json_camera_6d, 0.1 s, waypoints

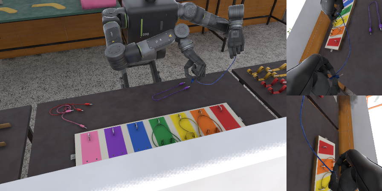R 227 -67 1006, -21 96 16, 91 26 -32, 1, tips 18 34 107, 19 55 108, 7 45 62, -10 43 56, -22 42 51. L 465 -199 1145, 26 79 56, 34 -62 71, 1, tips 18 -35 106, 19 -56 108, 6 -45 63, -10 -43 56, -22 -42 51. Base. Camera 748, -1 -76 -65
{"right": {"position": [0.227, -0.067, 1.006], "rotation": [0.354, -0.077, 0.932, 0.911, 0.256, -0.325], "gripper": 0.001, "thumb": [0.018, 0.034, 0.107], "index": [0.019, 0.055, 0.108], "middle": [0.007, 0.045, 0.062], "ring": [-0.010, 0.043, 0.056], "little": [-0.022, 0.042, 0.051]}, "left": {"position": [0.465, -0.199, 1.145], "rotation": [-0.903, -0.010, 0.430, 0.343, -0.619, 0.707], "gripper": 0.001, "thumb": [0.018, -0.035, 0.106], "index": [0.019, -0.056, 0.108], "middle": [0.006, -0.045, 0.063], "ring": [-0.010, -0.043, 0.056], "little": [-0.022, -0.042, 0.051]}, "base": [0.000, 0.000, 0.000]}

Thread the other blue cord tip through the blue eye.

{"right": {"position": [0.223, -0.066, 1.005], "rotation": [0.362, -0.079, 0.929, 0.906, 0.265, -0.330], "gripper": 0.001, "thumb": [0.018, 0.041, 0.103], "index": [0.020, 0.049, 0.105], "middle": [0.007, 0.045, 0.062], "ring": [-0.010, 0.044, 0.055], "little": [-0.021, 0.041, 0.051]}, "left": {"position": [0.461, -0.199, 1.143], "rotation": [-0.901, -0.007, 0.433, 0.343, -0.620, 0.706], "gripper": 0.001, "thumb": [0.019, -0.041, 0.104], "index": [0.020, -0.050, 0.105], "middle": [0.006, -0.045, 0.063], "ring": [-0.010, -0.043, 0.056], "little": [-0.021, -0.042, 0.051]}, "base": [-0.001, -0.048, 0.000]}
